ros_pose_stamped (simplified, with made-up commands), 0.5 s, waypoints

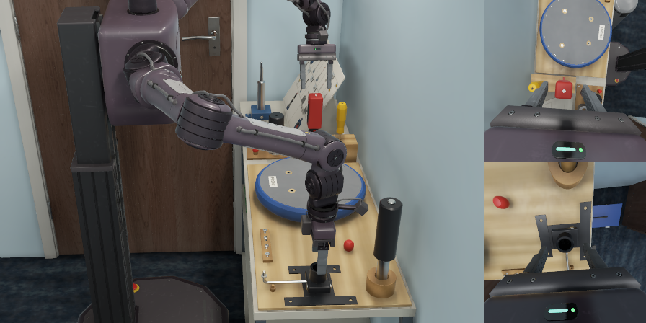R 448 -439 93, 0 1 -100, -5 -100 -1, 71. L 543 177 265, -2 -34 -94, -100 5 0, 67. Base. Camera 179 -1620 1035, 7 87 -50, 100 -8 0
right_pose: {position: {x: 0.4478, y: -0.4388, z: 0.0928}, orientation: {x: -1.000, y: 0.023, z: 0.000, w: 0.003}}
right_gripper: {position: 0.0710}
left_pose: {position: {x: 0.5432, y: 0.1772, z: 0.2647}, orientation: {x: 0.678, y: -0.714, z: 0.119, w: 0.125}}
left_gripper: {position: 0.0670}
base: {forward: 0.0000, left: 0.0000, turn_left: 0.000}

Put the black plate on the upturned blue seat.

right_pose: {position: {x: 0.4480, y: -0.4382, z: 0.0512}, orientation: {x: -1.000, y: 0.023, z: 0.000, w: 0.003}}
left_pose: {position: {x: 0.5434, y: 0.1772, z: 0.2645}, orientation: {x: 0.681, y: -0.711, z: 0.121, w: 0.123}}
base: {forward: -0.0006, left: -0.0004, turn_left: 0.000}
